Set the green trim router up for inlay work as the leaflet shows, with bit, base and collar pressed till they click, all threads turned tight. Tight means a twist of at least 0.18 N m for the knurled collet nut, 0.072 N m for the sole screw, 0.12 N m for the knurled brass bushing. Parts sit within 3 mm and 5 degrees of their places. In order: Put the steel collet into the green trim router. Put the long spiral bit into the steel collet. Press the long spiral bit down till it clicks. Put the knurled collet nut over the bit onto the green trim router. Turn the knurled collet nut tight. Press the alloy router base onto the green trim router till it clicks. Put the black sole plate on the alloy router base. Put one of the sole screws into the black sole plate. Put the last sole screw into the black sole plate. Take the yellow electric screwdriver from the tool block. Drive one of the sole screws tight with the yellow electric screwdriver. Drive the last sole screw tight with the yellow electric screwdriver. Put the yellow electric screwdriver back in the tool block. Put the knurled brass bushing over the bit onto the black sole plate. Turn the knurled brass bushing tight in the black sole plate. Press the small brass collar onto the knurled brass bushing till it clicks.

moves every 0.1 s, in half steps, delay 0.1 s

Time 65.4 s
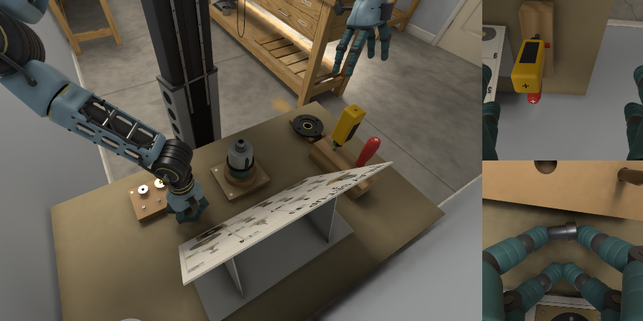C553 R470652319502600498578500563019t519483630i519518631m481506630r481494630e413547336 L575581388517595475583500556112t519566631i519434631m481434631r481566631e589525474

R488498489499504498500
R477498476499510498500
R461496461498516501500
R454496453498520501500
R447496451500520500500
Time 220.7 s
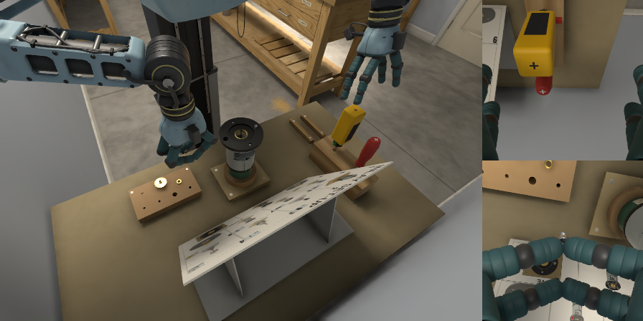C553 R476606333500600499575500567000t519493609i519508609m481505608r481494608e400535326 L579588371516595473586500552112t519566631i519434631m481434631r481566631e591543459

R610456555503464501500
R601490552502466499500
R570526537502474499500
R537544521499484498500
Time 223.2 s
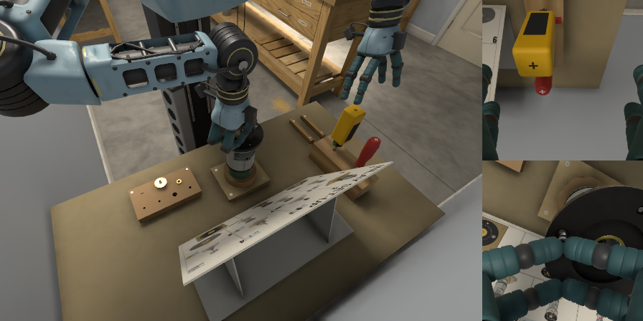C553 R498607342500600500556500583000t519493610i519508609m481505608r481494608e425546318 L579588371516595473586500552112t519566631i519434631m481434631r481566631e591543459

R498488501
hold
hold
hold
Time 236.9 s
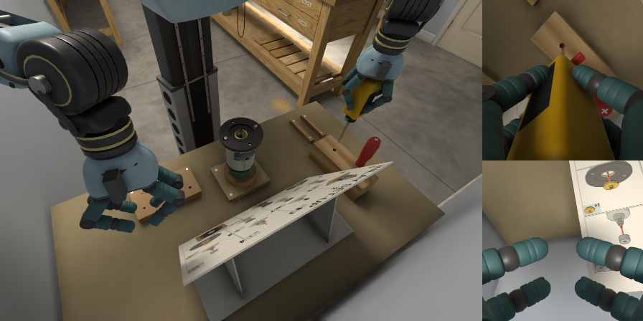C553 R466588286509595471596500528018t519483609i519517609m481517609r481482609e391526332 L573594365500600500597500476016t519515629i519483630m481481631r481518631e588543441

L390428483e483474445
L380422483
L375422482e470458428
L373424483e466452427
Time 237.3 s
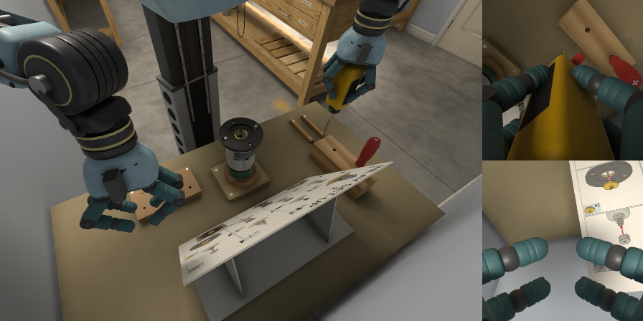C553 R466588286509595471596500528018t519483609i519517609m481517609r481482609e391526332 L556583362501600500597499476016t519515629i519483630m481481631r481518631e586539433

L373426483e458436423
L371428484e449432422
L369432482e441440423
Re503500497 L367446483e431452425
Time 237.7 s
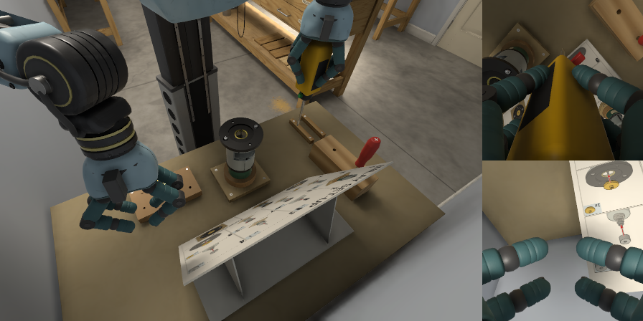C553 R466588286509595471596500528018t519483609i519517609m481517609r481482609e391526332 L535571359501600500597499476016t519515629i519483630m481481631r481518631e579530420

L373462483e428450434
L405496489e446470453
L443522495e468488475
L477528500
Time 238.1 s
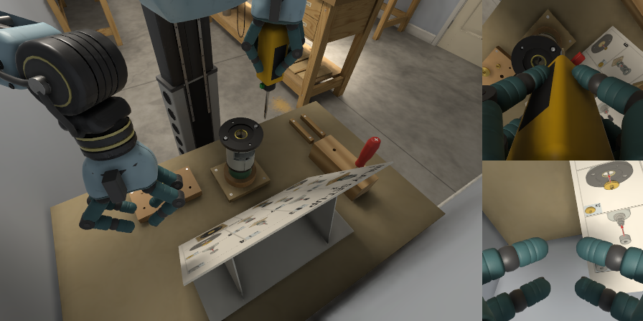C553 R466588286509595471596500528018t519483609i519517609m481517609r481482609e391527332 L514564356501600500597499476016t519515629i519483630m481481631r481518631e568522409

hold
Lt498470483i501546463m501548462r501453461
hold
hold
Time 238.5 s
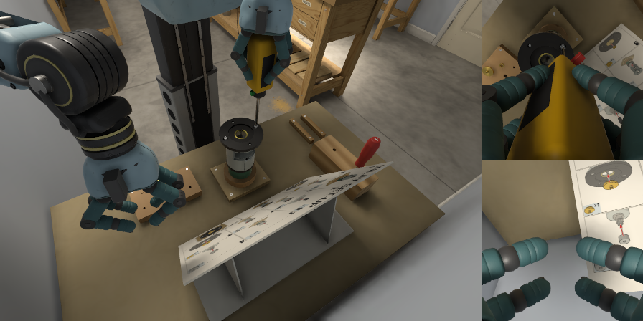C553 R467588286509595471596500528018t519483609i519517609m481517609r481482609e391527332 L511568355500600500597500476016t519515629i519483630m481481631r481518631e566522407

L500500506
L501502508
L503504509
L503506508
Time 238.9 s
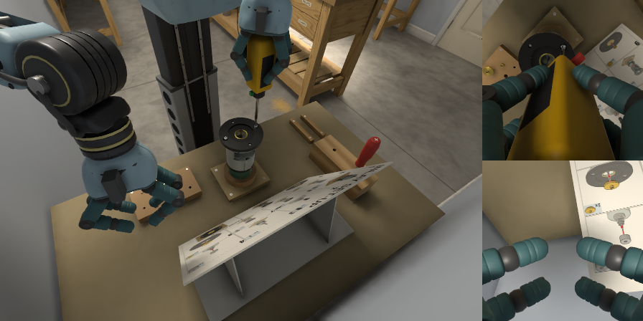C553 R466588286509595471596500528018t519483609i519517609m481517609r481482609e391527332 L511568355500600500597500476016t519515629i519483630m481481631r481518631e567522408

L502508506
L499508504
L499508503
L499510503
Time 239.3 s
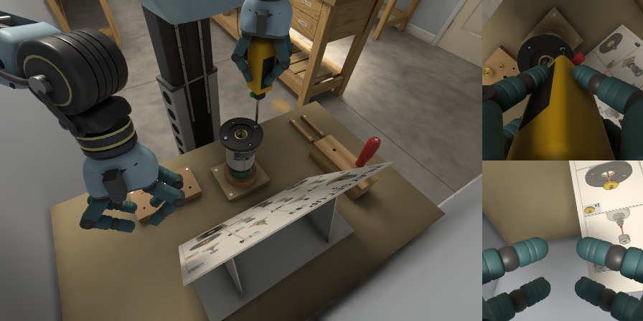C553 R466588286509595471596500528018t519483609i519517609m481517609r481482609e391527332 L511570356500600500597500476016t519515629i519483630m481481631r481518630e567523408

L501512502
hold
L503514503
Li501546462m501548461r501453461
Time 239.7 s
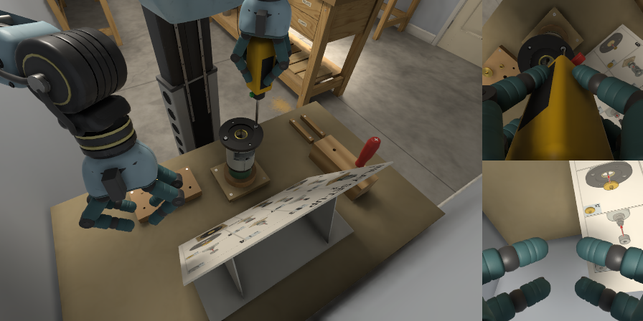C553 R466588286509595471596500528018t519483609i519517609m481517609r481482609e392527332 L511570356500600499597500476016t519515629i519483630m481481630r481517630e567523408

hold
L501514502t499469480i500546463m500548462r500453462
hold
hold
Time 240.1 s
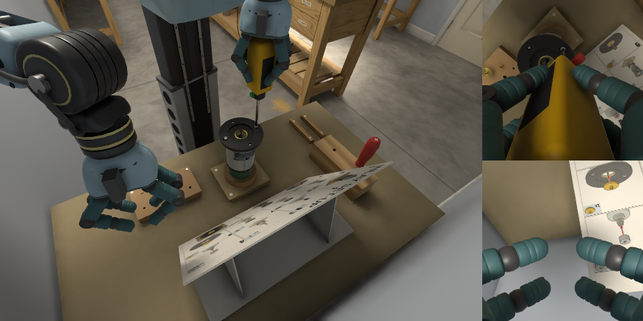C553 R466588286509595471596500528018t519483609i519517609m481517609r481482609e392527332 L511570356500600499597500476016t519515629i519483630m481481630r481517630e567523408

hold
hold
hold
hold
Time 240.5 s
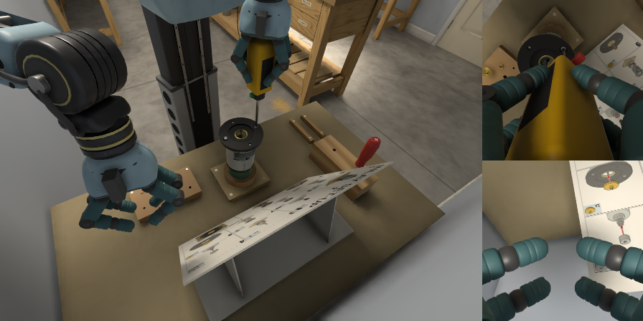C553 R466588286509595471596500528018t519483609i519517609m481517609r481482609e392527332 L511570356500600499597500476015t520514629i519483630m481481630r481517630e567523408

L501512504
hold
L501512504
hold
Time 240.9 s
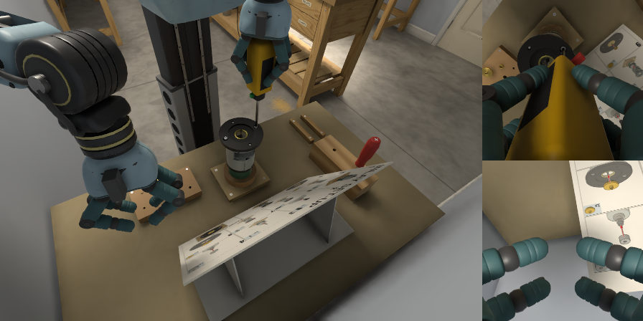C553 R466588286509595471596500528018t519483609i519517609m481517609r481482609e392527332 L511570356500600499597500476015t520514629i519483630m481481630r481517630e567524408

L501512502
hold
L501512502
L501512504
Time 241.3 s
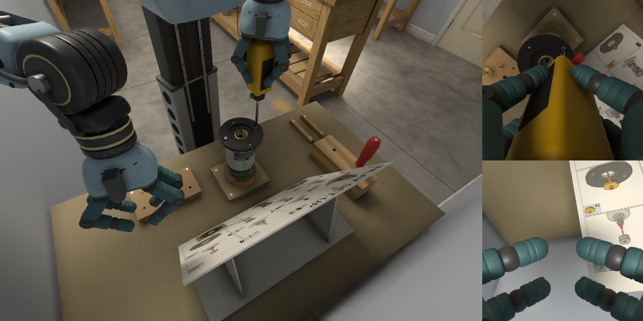C553 R466588286509595471596500528018t519483609i519517609m481517609r481482609e392527332 L511570356500600499597500476015t520514629i519483630m481481630r481517630e567524408

L501512504
L501512504
hold
hold
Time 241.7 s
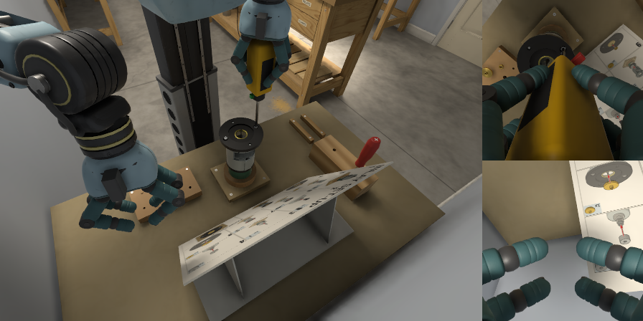C553 R466588286509595471596500528018t519483609i519517609m481517609r481482609e392527332 L511571356500600499597500476015t520514629i519483630m481481630r481517630e567524408

hold
hold
L501512502
hold
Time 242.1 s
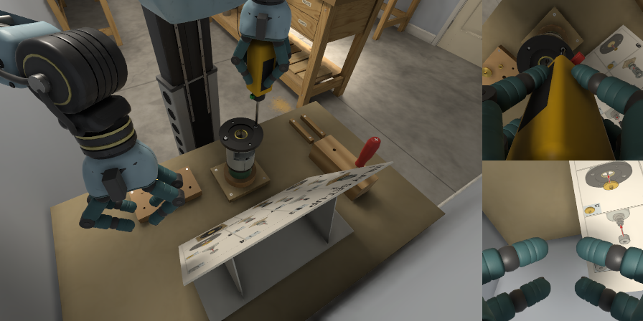C553 R466588286509595471596500528018t519483609i519517609m481517609r481482609e392527332 L511571356500600499597500477015t520514629i519483630m481482630r481518630e567524408

hold
hold
hold
hold
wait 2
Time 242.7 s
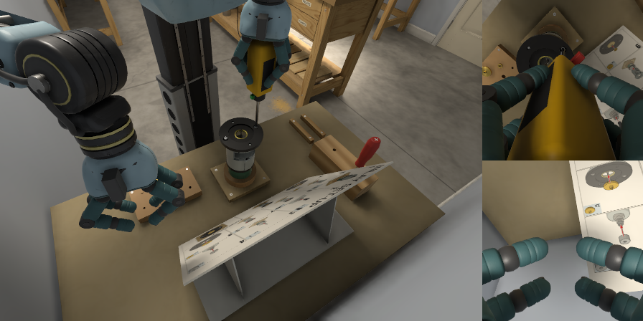C553 R466588286509595471596500528018t519483609i519517609m481517609r481482609e392527332 L511571356500600499598500478015t520514629i519483630m481482630r481518630e567524408

hold
L501508504502502499500
L501504504502500499500
L501502504500494500500
L501500504500490500500
hold
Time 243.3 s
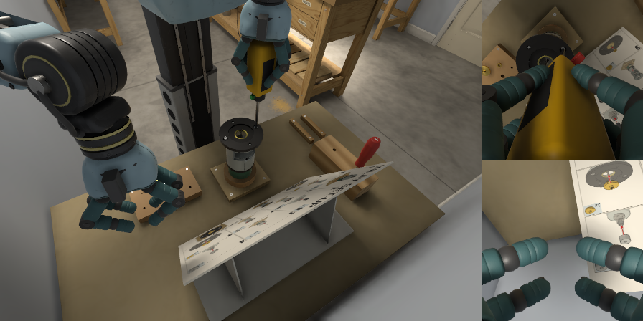C553 R466588286509595471596500528018t519483609i519517609m481517609r481482609e392527332 L511571356500600500598500480015t520514629i519483630m481482630r481518630e567524408

L499500504
hold
hold
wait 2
L501498504
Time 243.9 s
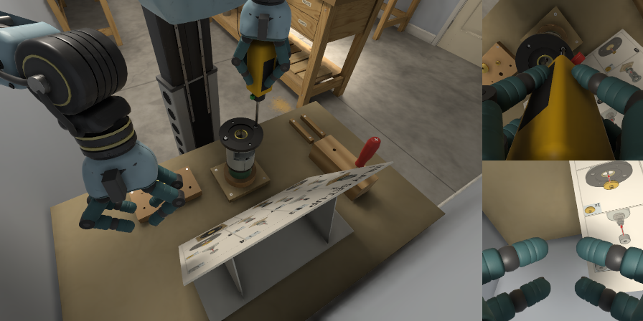C553 R466588286509595471596500528018t519483609i519517609m481517609r481482609e391527332 L511571356500600500599500483015t520514629i519483630m481481630r481518630e567524408

L501496504
L501494504
L499492504
L499488504
L499488504
hold
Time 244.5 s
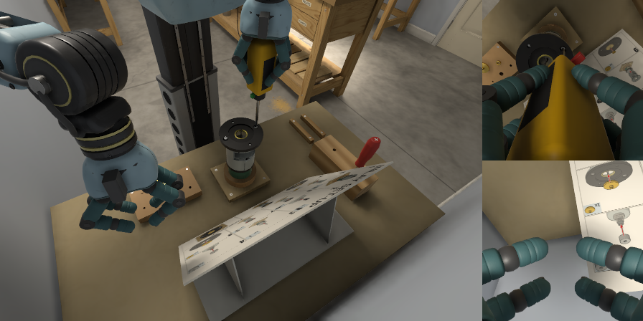C553 R466588286509595471596500528018t519483609i519517609m481517609r481482609e391527332 L511570356500600500599500483015t520514629i519483630m481481630r481518630e567523408

hold
hold
L480480492
L459466479
L427466460
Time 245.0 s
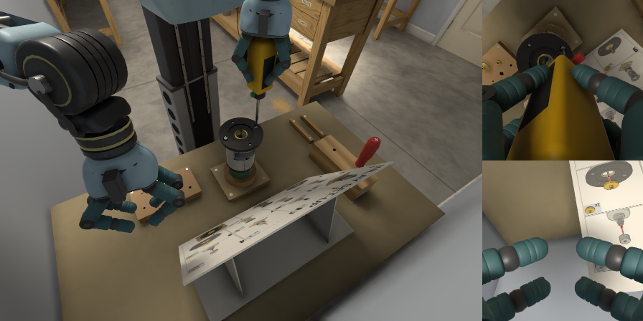C553 R466588286509595471596500528018t519483609i519517609m481517609r481482609e391527332 L511569355500600500599500483015t520514629i519483630m481481630r481518630e566523407

L406482450
L412504455
L433518466
L464516483
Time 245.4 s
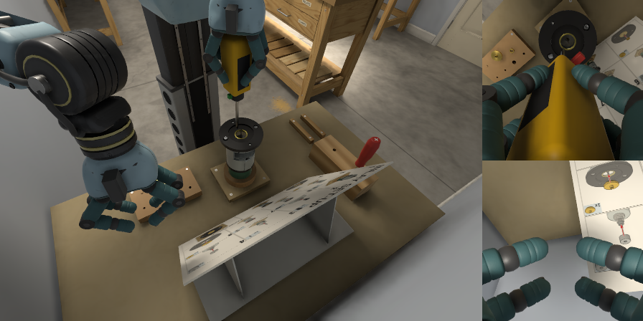C553 R466588286509595471596500528018t519483609i519517609m481517609r481482609e391527332 L498566348501600501599500483015t520514629i519483630m481481630r481518630e553521400

hold
hold
Lt498470481m501547463r501453461
hold
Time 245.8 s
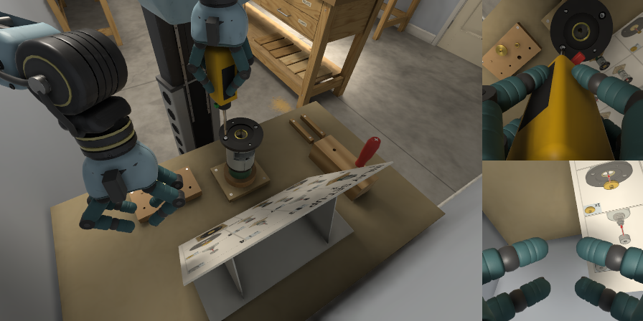C553 R467588286509595471596500528018t519483609i519517609m481517609r481482609e392527332 L493568345500600500599500483015t520514629i519483630m481481630r481518630e548522398

hold
L498502505
L498504507
L498506507
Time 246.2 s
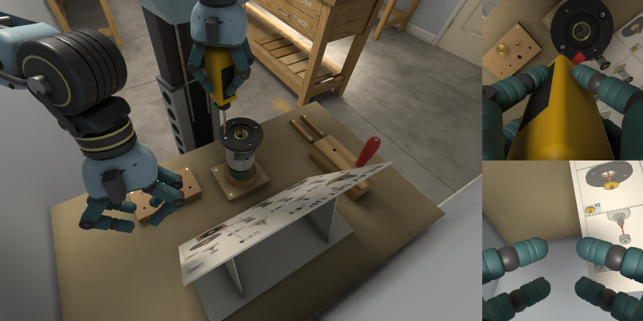C553 R466588286509595471596500528018t519483609i519517609m481517609r481482609e391527332 L493568345500600500599500483015t520514629i519483630m481481630r481517630e548522398

L500506506
L499508504e497498499
L499508504
L499508504
